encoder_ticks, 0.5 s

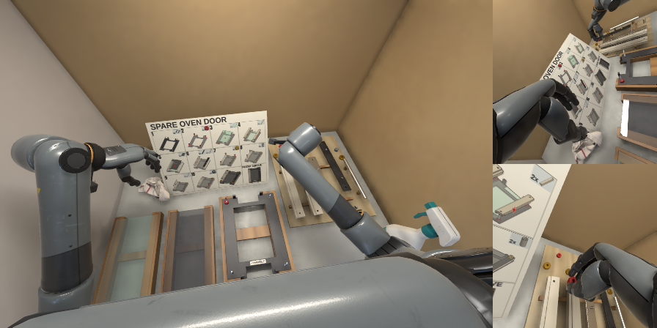R joints 6 27 -24 110 -3 -81 55, 550 -248 99, 1 -1 -100, 92 -40 1, 10, tips 16 33 123, 25 59 125, 6 59 125, -13 42 59. L joints -1 21 5 135 47 -98 -22, 449 241 207, 0 -1 -100, -70 71 -1, 45, tips 17 -16 124, 26 -78 124, 6 -78 124, -15 -78 121. Torso joints 761. Base. Camera 121 -10 675, 57 -8 -82, -14 -99 0
2119,2353,1774,3294,2012,1132,2676,10,16,33,123,25,59,125,6,59,125,-13,42,59,2037,2292,2108,3583,2588,931,1797,45,17,-16,124,26,-78,124,6,-78,124,-15,-78,121,761,0,0,2048

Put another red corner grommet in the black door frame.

1943,2406,1658,3507,1974,1189,2591,0,17,39,122,25,56,124,6,56,123,-13,42,59,2037,2292,2107,3582,2586,932,1797,45,17,-16,124,26,-78,124,6,-77,124,-15,-78,121,761,0,0,2048
